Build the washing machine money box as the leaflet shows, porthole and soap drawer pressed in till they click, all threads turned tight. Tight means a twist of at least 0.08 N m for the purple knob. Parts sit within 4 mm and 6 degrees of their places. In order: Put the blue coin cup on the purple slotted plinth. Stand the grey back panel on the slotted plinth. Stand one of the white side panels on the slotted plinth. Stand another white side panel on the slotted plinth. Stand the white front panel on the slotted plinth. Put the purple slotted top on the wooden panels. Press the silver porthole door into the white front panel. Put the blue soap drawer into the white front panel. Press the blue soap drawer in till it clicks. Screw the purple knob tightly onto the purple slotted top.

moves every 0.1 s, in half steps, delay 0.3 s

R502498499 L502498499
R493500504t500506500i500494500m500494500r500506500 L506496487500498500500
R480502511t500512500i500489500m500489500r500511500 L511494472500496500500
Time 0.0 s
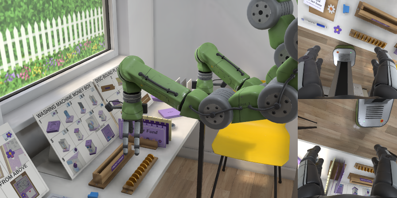C522 R556650588500600500493500400126t518426647i518574647m482574647r482426647e605611533 L484642511500600500507500600126t518574647i518426647m482426647r482574647e548595470

R457502525t500511500i500489500m500489500r500511500e471494535 L517490444500490500500
R437504537t500509499i500490499m500490499r500510499 L524484420500486500500
R419506547t500506500i500489500m500489500r500511500 L529480404500484500500
R412508551t500505500i500489500m500489500r500511500 L532482401500482500500
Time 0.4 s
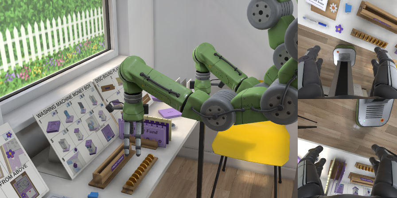C522 R551651590500600500493500400110t518437647i518563647m482563647r482437647e602610537 L486641506500600500504500600126t518574647i518426647m482426647r482574647e550596467

R411508553t500505500i500489500m500489500r500511500 L527484416501484498500
R416508550t500507500i500496500m500496500r500504500 L520488439499490498500e525486472
R432504540t500508500i500496500m500496500r500504500 L510492466499494498500e513484485
R451502529t500499500 Le506490495
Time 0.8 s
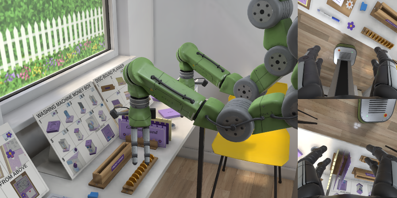C522 R536652599501600499493499400092t518443647i518552647m482552647r482448647e591610547 L491637489499600501493499600126t518574647i518426647m482426647r482574647e557598458

R474500515t500507501i500481499m500481499r500519499 L504500495
Rt500501500i500499500m500499500r500501500 L503500497498500499500
R501498498t500506500i500496500m500496500r500504500 L503498497
Rt500501499i500508500m500508500r500492500
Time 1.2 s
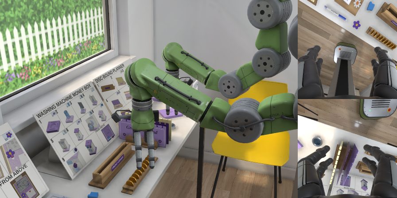C522 R522654608501600499493499400078t518449647i518544647m482544647r482456647e579608558 L493636483500600501490499599126t518574647i518426647m482426647r482574647e561596454

hold
hold
hold
R503498497 L503498497
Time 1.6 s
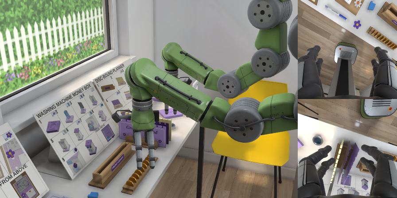C522 R522654608500600500493500400074t518454647i518544647m482544647r482456647e579608558 L493636483500600500489500599126t518574647i518426647m482426647r482574647e561596454

R503496497
hold
hold
hold
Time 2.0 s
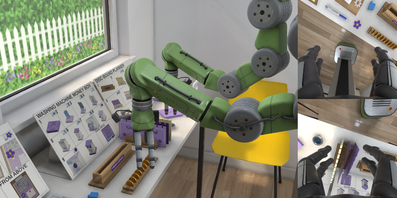C522 R522654607500600500493500400076t518454646i518546647m482546647r482454647e579608558 L493636483500600500489500599126t518574647i518426647m482426647r482574647e561596454

hold
B501496500
B503491499
B505484499
B507478498
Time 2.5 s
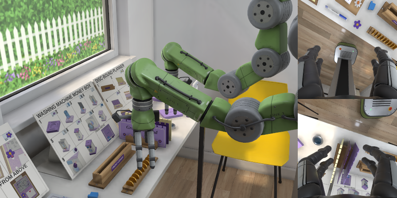C522 R522653607500600500493500400076t518454646i518546647m482546647r482454647e579608558 L493636483500600500489500599126t518574647i518426647m482426647r482574647e561596454

B509471498
B511465497
B512459497
B513454497
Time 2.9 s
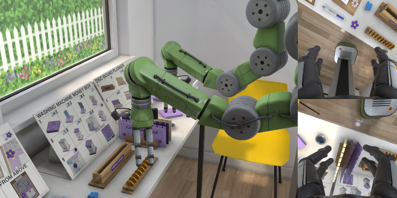C522 R521653614500600500492500400076t518454646i518546647m482546647r482454647e577608567 L491636490500600500490500599126t518574647i518426647m482426647r482574647e559596463

B515450497
B516447496
B517443496
B518440496
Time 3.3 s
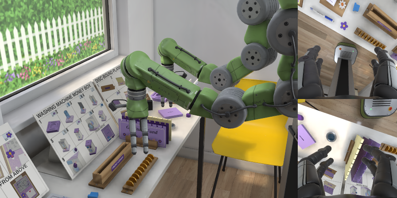C522 R518653633500600500491500400076t518454646i518546647m482546647r482454647e574608586 L487636509500600500491500600126t518574647i518426647m482426647r482574647e555596483

B519437496
B519436495
B519435495
B519435495
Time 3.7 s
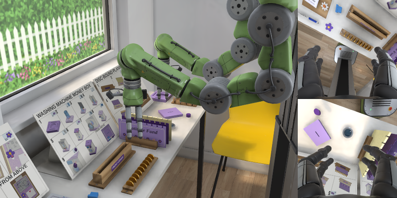C522 R515653655500600500490500400076t518454646i518546647m482546647r482454647e570608604 L483636531500600500492500600126t518574647i518426647m482426647r482574647e551596501

B519436496
B519437496
B519438496
R501498496 B518441495
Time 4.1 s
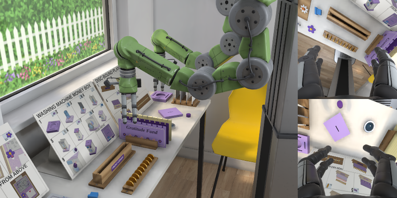C522 R511654688500600500489500401076t518454646i518546647m482546647r482454647e565608639 L477636564500600500493500600126t518574647i518426647m482426647r482574647e544596536

B517445496
B515449496
B514452497
B512457497
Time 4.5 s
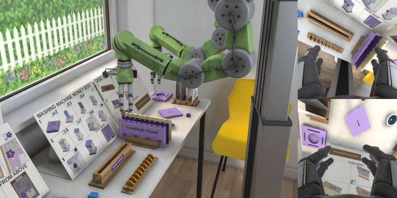C522 R508654711500600500488500401076t518454646i518546647m482546647r482454647e562608659 L473636588500600500494500600126t518574647i518426647m482426647r482574647e540596556

B511463497
B509469497
B508475498
B506481499
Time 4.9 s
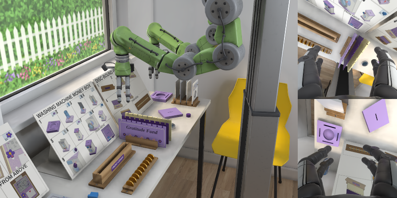C522 R506654733500600500487500401076t518454646i518546647m482546647r482454647e560608679 L470636610500600500495500600126t518574647i518426647m482426647r482574647e536596577

B504487499
hold
hold
hold
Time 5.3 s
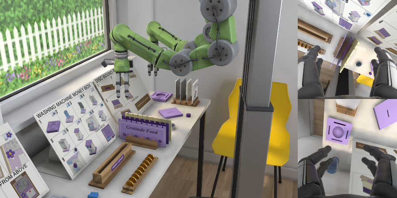C522 R505654745500600500486500401076t518454646i518546647m482546647r482454647e558608692 L468636623500600500496500600126t518574647i518426647m482426647r482574647e534596590

hold
hold
hold
hold
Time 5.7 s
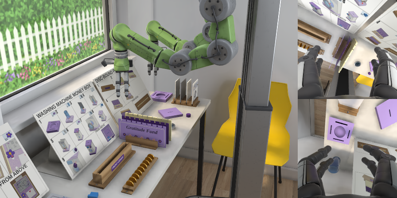C522 R505653746500600500486500401076t518454646i518546647m482546647r482454647e558608692 L468636623500600500496500600126t518574647i518426647m482426647r482574647e534596590

R502506499e500508500 L502506499e500508500
R503520497e500522500 L503522497e500522500
R504538495e500538500 L504538495e498538499
R501548496e500546500 L501550496e498548499
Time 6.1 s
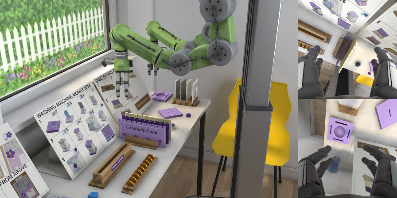C522 R505654746500600500486500401076t518454646i518546647m482546647r482454647e558608692 L468636624500600500496500600126t518574647i518426647m482426647r482574647e534596590

R501552498e498550499 L501552498e498552501
R500546500e498548501 L501548498e498548501
R502534501e498544501 L501536498e498540501
R502516499 L502518499e498522501
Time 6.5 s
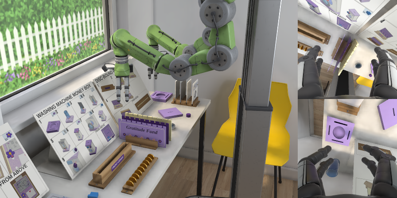C522 R505662746500600500486500401076t518454646i518546647m482546647r482454647e558618692 L468645623500600500496500600126t518574647i518426647m482426647r482574647e534606590

hold
hold
hold
hold
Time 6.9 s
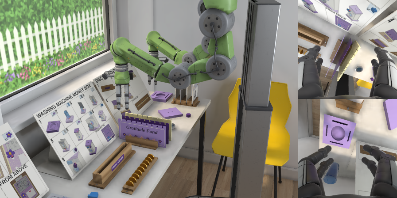C522 R505669746500600500486500401076t518454646i518546647m482546647r482454647e558624692 L467651624500600500496500600126t518574647i518426647m482426647r482574647e534611590

R496498513
R489498530498498501500
R480496552496494501500
R470496564496492501500
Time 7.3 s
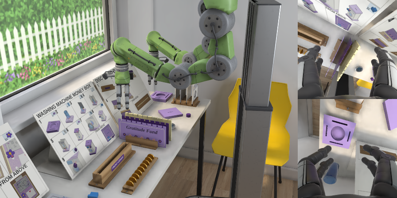C522 R505668746500600500486500401076t518454646i518546647m482546647r482454647e558623692 L468651624500600500496500600126t518574647i518426647m482426647r482574647e534611590

R459498567498494501500
R447502559499494502500
R431506548
R415508539506496502500
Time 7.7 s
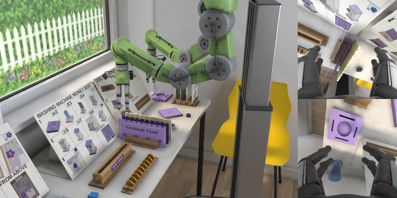C522 R501668755500600497489497401076t518454646i518546647m482546647r482454647e552620701 L468651624500600500496500600126t518574647i518426647m482426647r482574647e534611590

R412512530
R416512523508500500500
R437508516
R457502510
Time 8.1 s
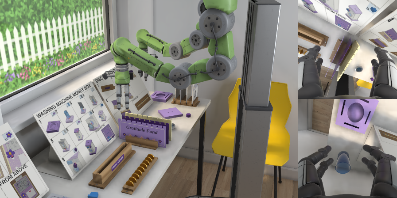C522 R487670767500600496493496400076t518454646i518546647m482546647r482454647e540613713 L468651624500600500496500600126t518574647i518426647m482426647r482574647e534611590

R480500502 L503498497
hold
hold
R503498497502500501500
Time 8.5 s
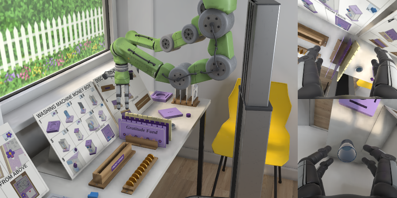C522 R473672771501600499493499400076t518454646i518546647m482546647r482454647e529604718 L467651624500600500496500600126t518574647i518426647m482426647r482574647e534611590

hold
R501500498t500503500i500497500m500497500r500503500
R501508498t500505500i500495500m500495500r500505500
R501518498t500505500
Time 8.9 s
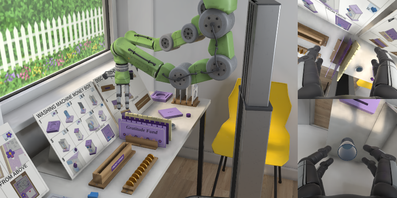C522 R472672771500600500493500400076t518454646i518546647m482546647r482454647e529604718 L468651623500600500496500600126t518574647i518426647m482426647r482574647e534611590

R501526498t500505500i500495500m500495500r500505500
R501528498502500501500t500505500i500495500m500495500r500505500
R501528498t500505500i500495500m500495500r500505500
R503528497t500505500i500495500m500495500r500505500
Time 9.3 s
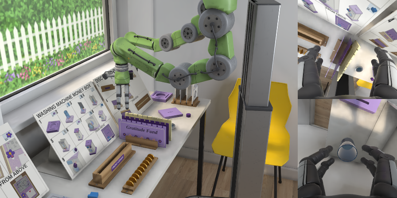C522 R472675771500600500493500400068t518458646i518542647m482542647r482458647e528604718 L468651623500600500496500600126t518574647i518426647m482426647r482574647e534611590

R501518498t500505500i500495500m500495500r500505500
R503512497t500505500i500495500m500495500r500505500
Rt500505500i500495500m500495500r500505500
R503500497t500505500i500495500m500495500r500505500
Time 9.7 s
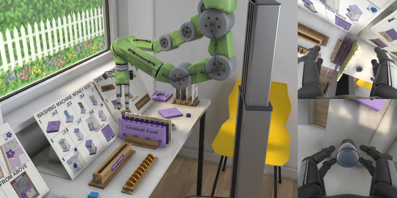C522 R472681771500600500493501400057t518464646i518537647m482537647r482463647e528603719 L468651624500600500496500600126t518574647i518426647m482426647r482574647e534611590

Rt500505500i500495500m500499500r500505500
Rt500505500i500495500r500500499
Rt500505500i500495500
Rt500501500i500499500r500501500
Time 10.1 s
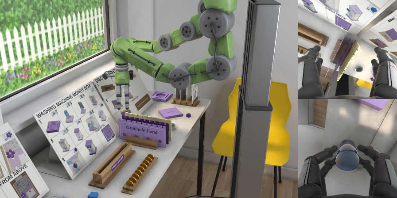C522 R472683771500600501493501400043t518471646i518531647m482532647r482468647e527604719 L468651624500600500496500600126t518574647i518426647m482426647r482574647e534611590

Rt500513496i500481494m500479495r500522495
Rt500526489i500463483m500461484r500540484
Rt500534482i500452472m500449473r500551473
Rt500526488i500461481m500457481r500544480
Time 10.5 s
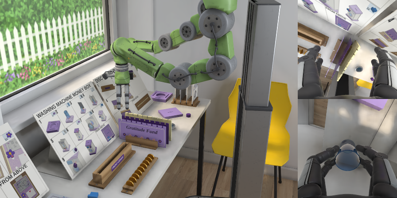C522 R472683771500600501493501400036t518475646i518527647m482532647r482469646e527604719 L468651624500600500496500600126t518574647i518426647m482426647r482574647e534611590

R503494497t499521491i500468486m500463485r500538484
Rt499520492
hold
hold
